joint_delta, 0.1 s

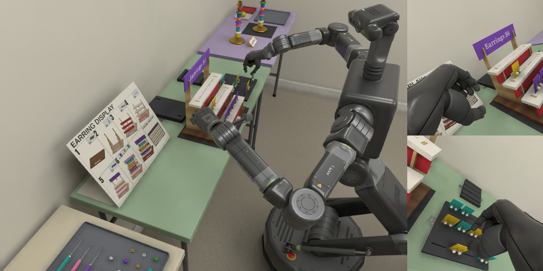R joints 95 63 -90 114 -131 64 -116, 547 -274 144, 18 0 -98, 98 -5 18, 8, tips 15 31 124, 16 63 126, 7 43 74, -10 40 66, -21 39 59. L joints 39 75 -23 109 106 -39 -8, 509 291 224, 30 -48 -82, -78 37 -50, 30, tips 15 -25 125, 21 -70 126, 4 -69 125, -13 -70 121, -28 -72 109. Torso joints 242. Base. Camera 106 1131 977, 34 -68 -66, -89 -45 0

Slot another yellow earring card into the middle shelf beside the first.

R441527484476454421506499t500500500i500500500m500500500r500500500l499500499 L501500500500500500500501t500500500i500500499m500500500r500500500l500500500 B500500500
